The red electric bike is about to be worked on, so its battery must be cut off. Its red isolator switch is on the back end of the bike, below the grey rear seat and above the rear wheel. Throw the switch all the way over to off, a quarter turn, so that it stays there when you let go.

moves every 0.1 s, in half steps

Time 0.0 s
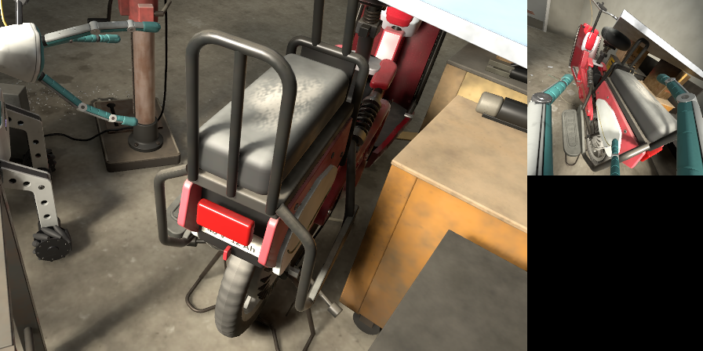C539 R459598436585523548549500413175t500404700i583548700m417548700e424496393

R499498501
Rt500512505i495498503m505497503
Rt500556515i474488510m524486510
R497496500t500601510i443472514m554468515
Rt500630485i433467511m564462511
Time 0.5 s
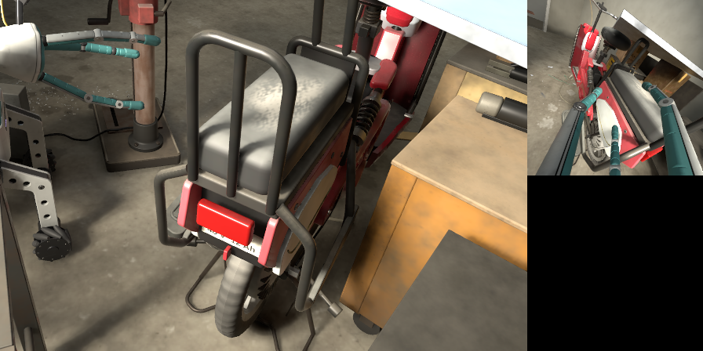C539 R459598436585523548549500413068t500485714i544529713m453527713e424496393

Rt500613462i441471503m557466503
Rt500565467m532481498
Rt500523484i490495499m510494499
Ri498498498m502499498
Rt500482511i501498489m501501489
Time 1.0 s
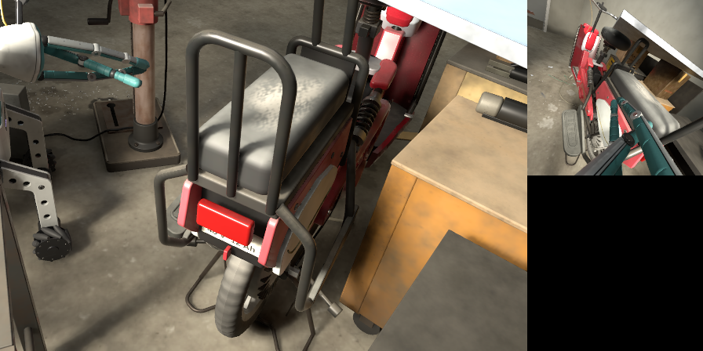C539 R459598436585523548549500413044t500572679i502508713m495501713e424496393

Rt500454521i504497466m499503465
Rt500441519i509499442m493507442
Rt500448510i511500450m491509451
Rt500470502i508502471m491508474
Rt500486501i504504491m496505492
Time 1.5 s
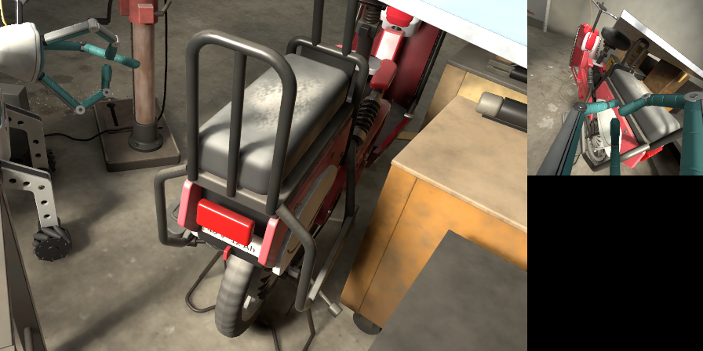C539 R459598436585523548549500413007t500504700i511506652m489506652e424496393

Rt500496500i502502494m497502494
Ri501501495
B502496500
B509484500
B517470500
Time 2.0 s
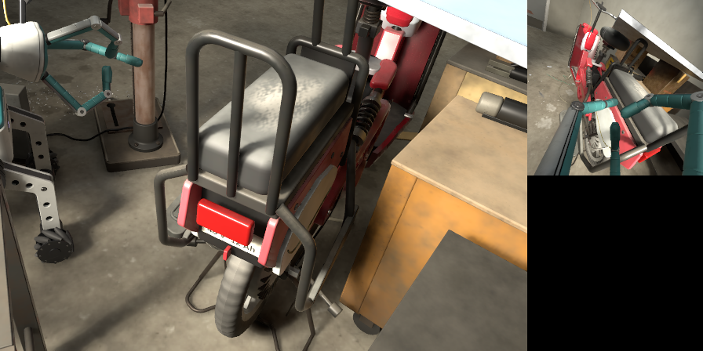C539 R462597434585523548549499413008t500500700i513508646m486508646e427496391

B522459500
B523456500
B522460500
B517471500
B509486500
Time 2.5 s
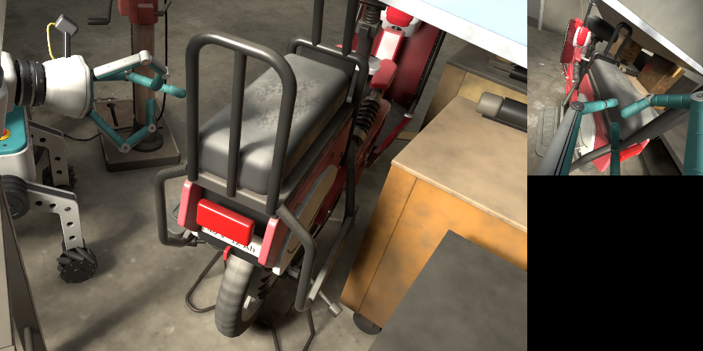C539 R482599417584523548549501413008t500500700i513508646m486508646e446496376

hold
hold
hold
hold
hold
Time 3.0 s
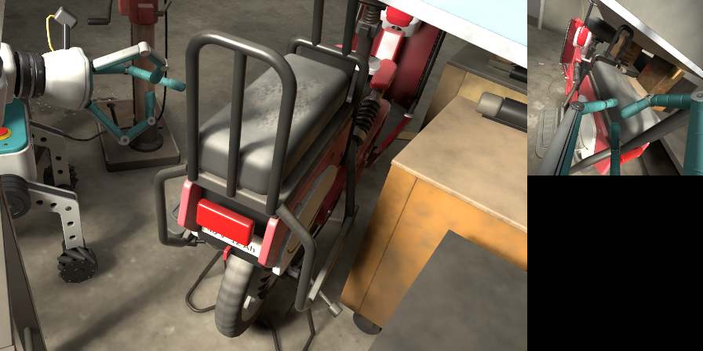C539 R480597420585523548549499413008t500500700i513508646m486508646e446495377

hold
hold
hold
hold
hold
R499504501
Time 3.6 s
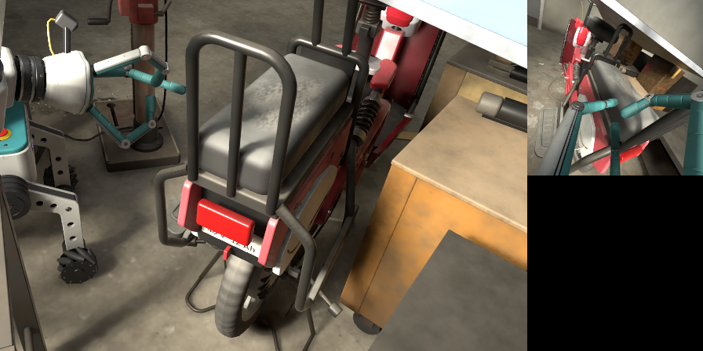C539 R481598419585523548549500413008t500500700i513508646m486508646e446496376

R499520501499500501500e493520493
R499540501e494538492
R499556501e501556493
R499562501e510566495
R497558500500500500500e514568499
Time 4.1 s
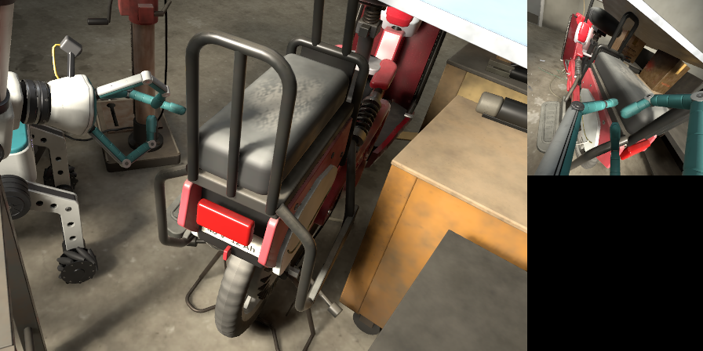C539 R481609419584525548549500413008t500500700i513508646m486508646e446504375

R497548500e519562504
R497532500501500499500e517548508
R497512500e512528508
Re500512503
R499494501500500497500
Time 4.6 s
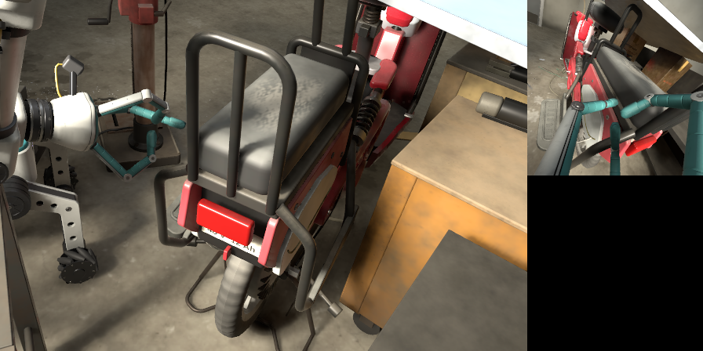C539 R481614419585524548549500413008t500500700i513508646m486508646e449513376

R497496500
hold
hold
R487506482506498508500
R477512460512496514500
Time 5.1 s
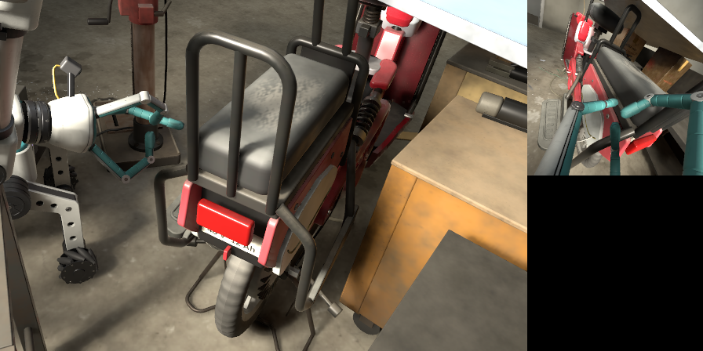C539 R480615417584524549550502413008t500500700i513508646m486508646e449513376

R471518435519492521500
R469520422525486523500
R474518416526480525500
R483516416528476523500
R494514421525472520500
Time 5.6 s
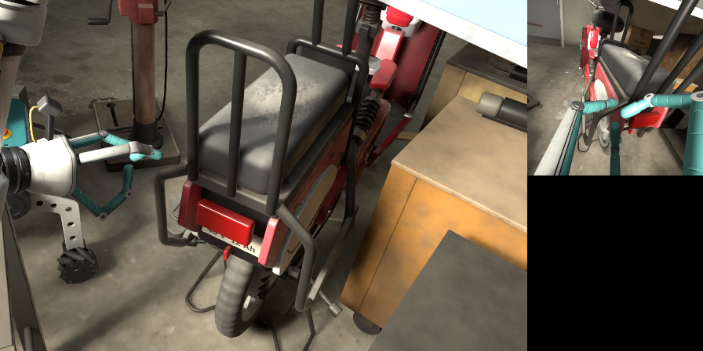C539 R474620401571527564558527424008t500500700i513508646m486508646e450516375

R504512428522468520500
R516514433519466521500
R526516434516464521500
R539522435512464522500
R550528437508466524500
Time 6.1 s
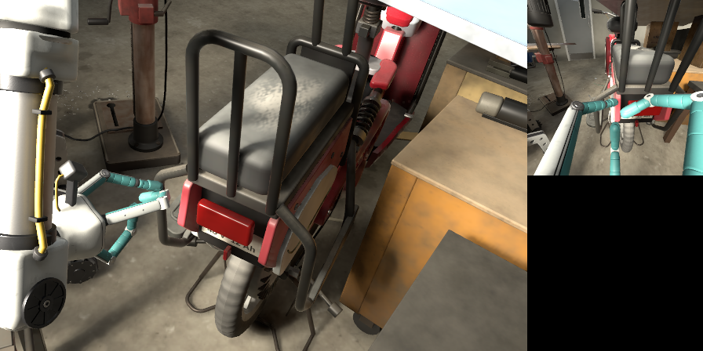C539 R478624387546527585570547447008t500500700i513508646m486508646e450525372

R564536442502470524500
R572546449499478524500
R579560462498488528500
R580574476498498531500
R571588497501510534500
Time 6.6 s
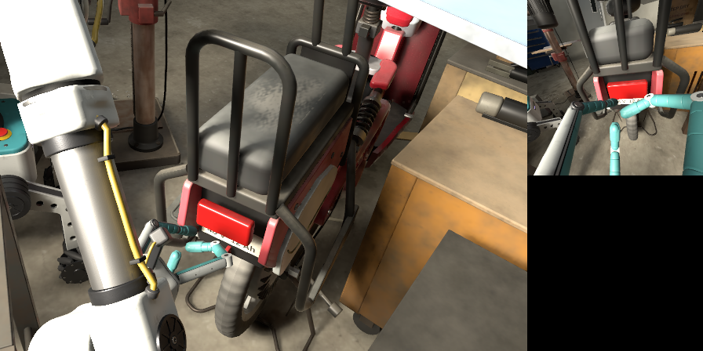C539 R493638378528533590565563457008t500500700i513508646m486508646e449542368

R556598516504518534500
R534600534508524535500
R517594546511524532500
R503576547511522529500
R497556541509516522500
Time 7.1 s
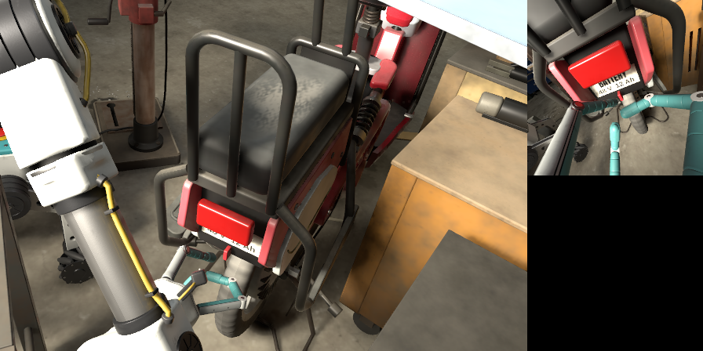C539 R500659386533534588540579454008t500500700i513508646m486508646e445559367

R495530526505510513500
hold
hold
hold
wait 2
R497494503500500500500
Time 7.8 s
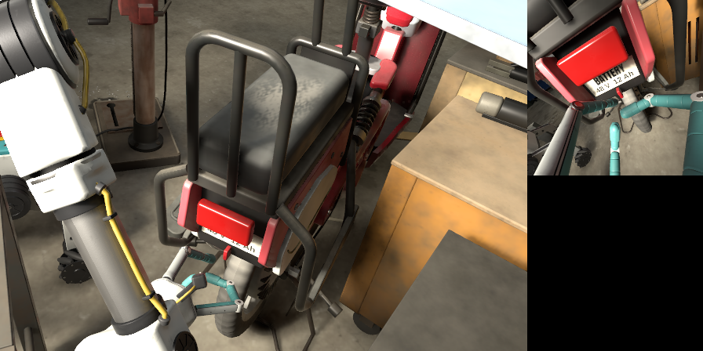C539 R500662388534534587536581454008t500500700i513508646m486508646e444561367

R496492502
R496492502
hold
hold
R498500514500502500500
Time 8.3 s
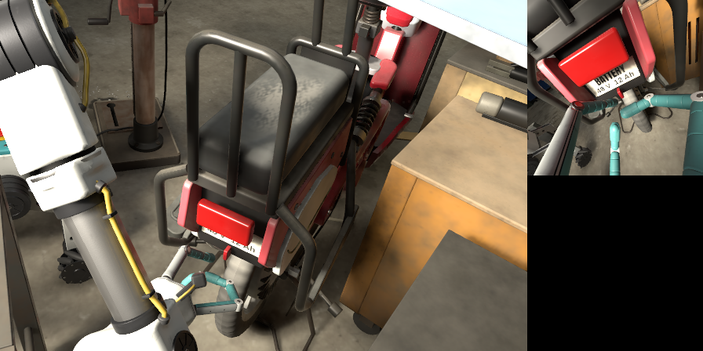C539 R500661388534534587535581454008t500500700i513508646m486508646e444560367

R501506525500504500500
R503508535500506500500
R507506537500506500500
R511502535
R512498531499502499500
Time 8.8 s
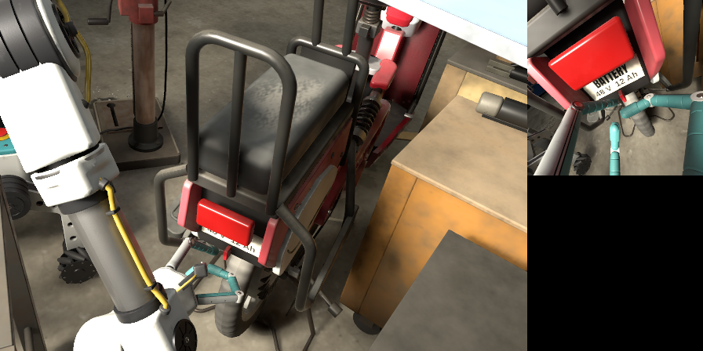C539 R501663394537534586534582453008t500500700i513508646m486508646e445558367

R515496519
R514496505499502501500
R513496498505506510500
R510496495511510521500
R508496497514512529500
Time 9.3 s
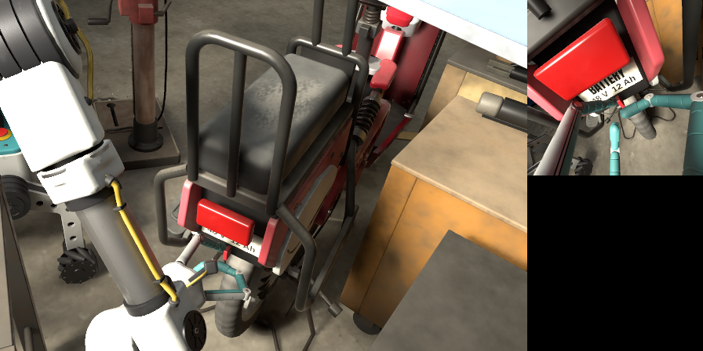C539 R504663396538534586528584454009t500499700i513508646m486508646e445558367

R510496495515514533500
R510494495515514536500t500502499
R513494495517516538500
R514494497517518538500t500504498
R515494495517518538500t500505498
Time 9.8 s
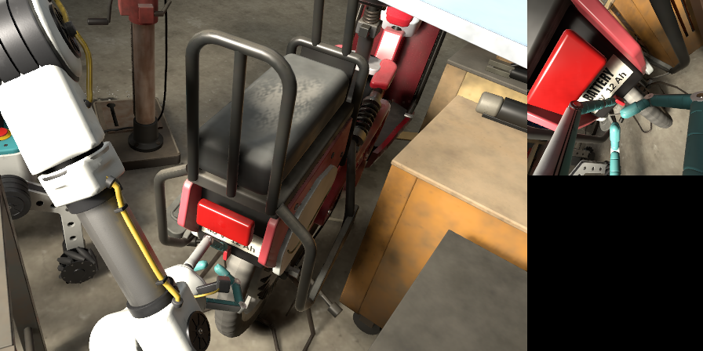C539 R505664396537534586498593464010t500497701i513508646m486508646e445560367

R517494494517518538500t500506498
R518496492517518538500
R518498492517520538500t500506498
R519500491516520539500t500506498
R519502491516520539500
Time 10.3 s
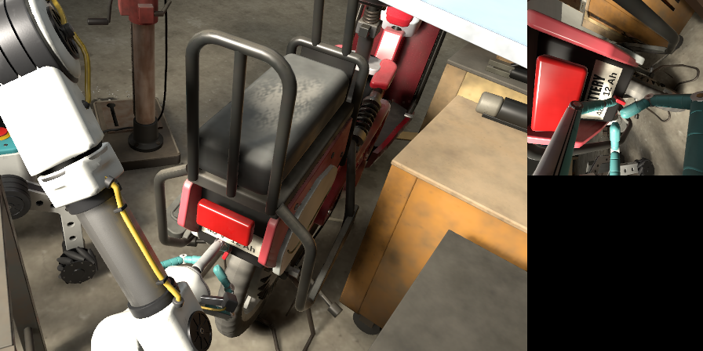C539 R505663396536534587467592479009t500498700i513508646m486508646e445561367

R519504491516520539500t500507498
R519506491516520539500
R517508491513520539500t500507498
R514510491513520539500t500507498
R510510493514520541500
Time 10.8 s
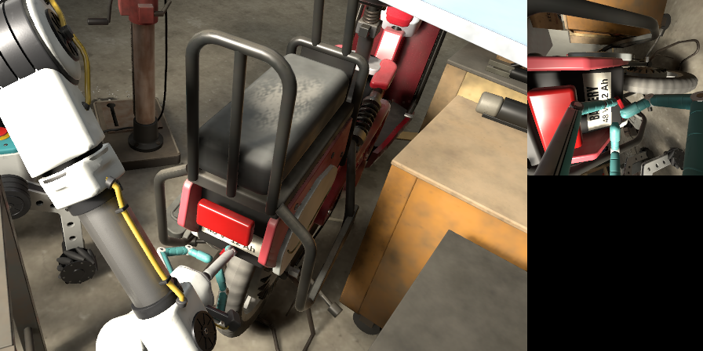C539 R507663395537533587439579495009t500499700i513508646m486508646e445562367

R508512494514518541500
R505512494514518541500
R504512496514518541500t500507498
R501512496514518541500
R500514497513514534500
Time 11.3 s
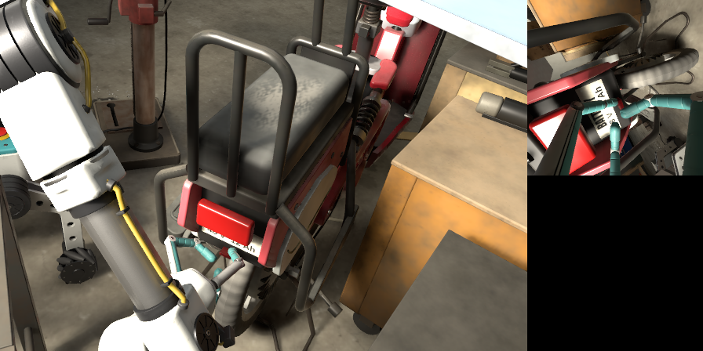C539 R508663395537533587421560512008t500500700i513508646m486508646e445563367

R499518499507512525500
R497518497502508515500t500506497
hold
hold
R497518497
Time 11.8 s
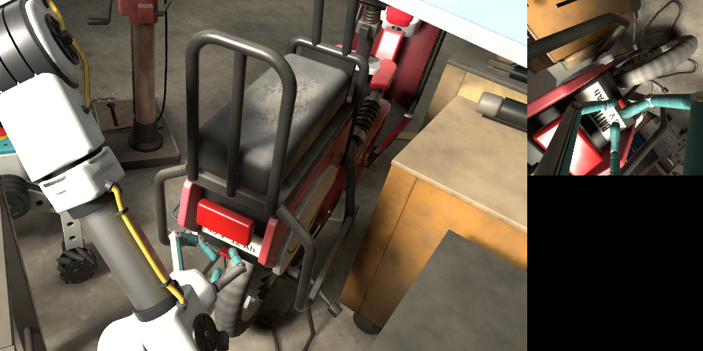C539 R508663395538532587414548520008t500500699i513508646m486508646e445564367

hold
R497516497t500506499
R497506494
R495496490
R489490479
R480486468
R470478459492500503500
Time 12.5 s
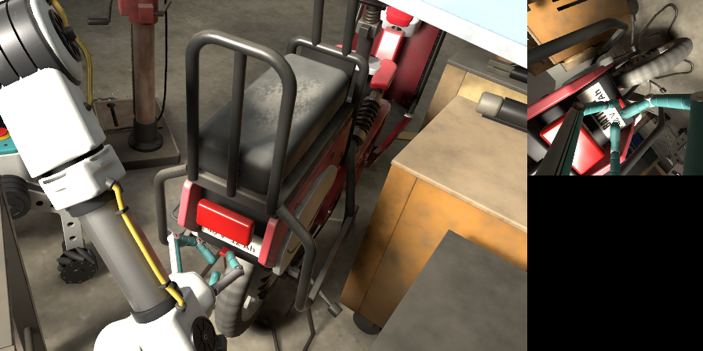C539 R507662392538534586414547520011t500505698i513508646m486508646e445561367

R464470453486500506500t500499500
R461460445479500508500t500495501
R457460441476498511500
R460464446478498509500t500497501
R466470457482498508500
